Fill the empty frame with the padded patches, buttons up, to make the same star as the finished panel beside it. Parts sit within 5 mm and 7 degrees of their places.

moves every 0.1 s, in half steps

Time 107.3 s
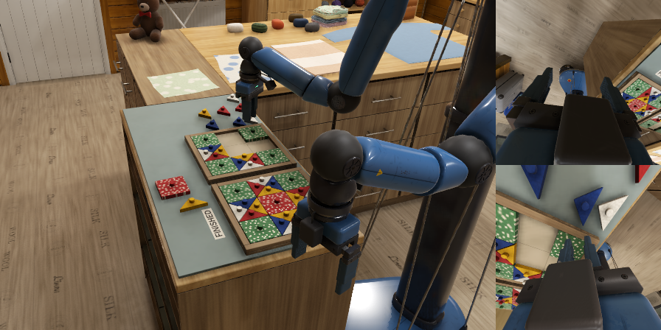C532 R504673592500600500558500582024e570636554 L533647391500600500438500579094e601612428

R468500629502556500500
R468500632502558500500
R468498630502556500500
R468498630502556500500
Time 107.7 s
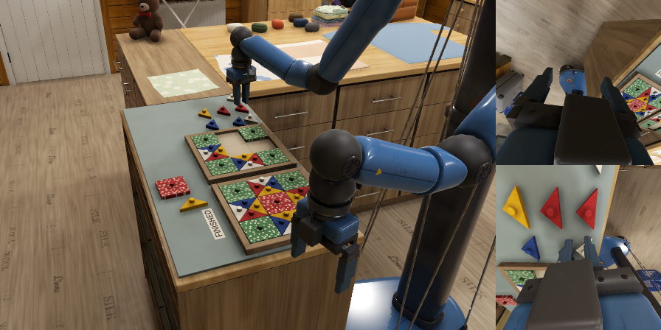C532 R496673621500600500586500550024e557627570 L533647392500600500438500579094e601612428

R469500627502556500500
R470500621502552502500
R475498603502544502500
R482498572502532500500
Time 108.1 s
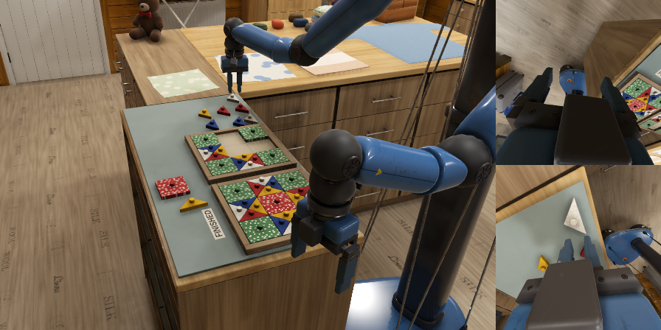C532 R490673647500600500599500514024e545611589 L533647392500600500438500579094e601612428

R489498541502518500500
R495498515
hold
R498500500
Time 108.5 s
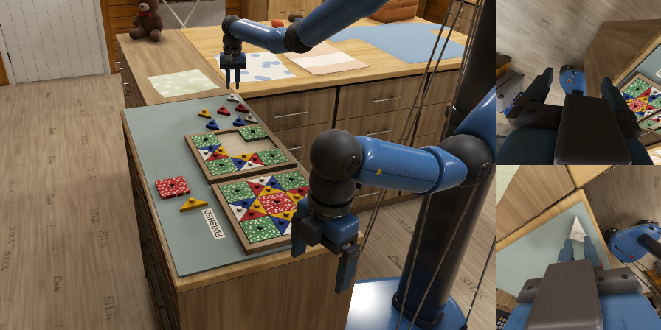C532 R489673653500600500600500505024e543606594 L533647392500600500438500579094e601612428

R498502500500502500500
R500500500
hold
hold
